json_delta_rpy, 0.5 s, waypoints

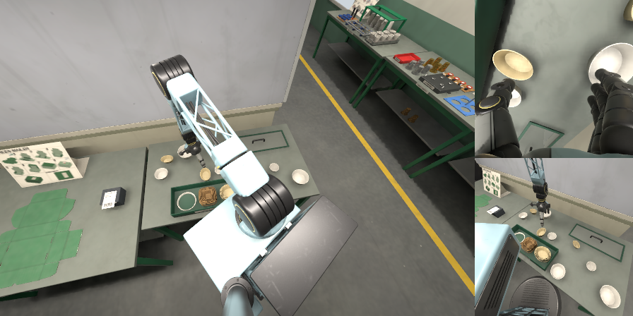R 695 -69 124, 1 0 -100, 100 -4 1, 149, tips 0 -88 176, 30 85 178, 0 85 179, -30 85 178. Base. Camera -7 157 1185, 40 -35 -85, -66 -75 0

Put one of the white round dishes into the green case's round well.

{"arm": {"position": {"x": 157.8, "y": 13.3, "z": -20.2}, "rotation": {"roll": 0.1, "pitch": -0.3, "yaw": 13.3}, "thumb": {"thumb_x": 0.0, "thumb_y": -0.4, "thumb_z": 0.1}, "index": {"index_x": 0.0, "index_y": -0.1, "index_z": 0.1}, "middle": {"middle_x": 0.0, "middle_y": -0.1, "middle_z": 0.1}, "ring": {"ring_x": 0.0, "ring_y": -0.1, "ring_z": 0.1}}}
